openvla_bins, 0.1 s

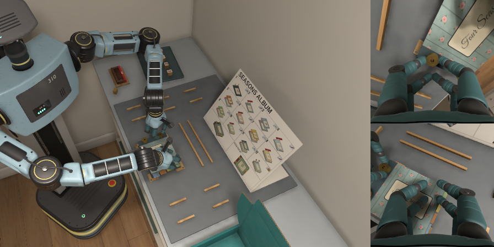R -56 139 1228, 36 8 93, 79 50 -35, 17, tips 19 -16 131, 19 17 131, -19 16 131, -19 -16 131. L -124 38 1317, -4 61 79, -59 62 -51, 18, tips 19 17 131, 19 -17 131, -19 -6 128, -19 7 128. Base. Camera 1132, 4 -61 -79

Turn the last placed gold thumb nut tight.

128 128 128 128 128 128 39 128 128 128 128 128 128 128 128 128 128 128 128 128 128 128 128 129 132 7 128 129 128 128 127 129 128 128 128 128 128 128 128 128 128
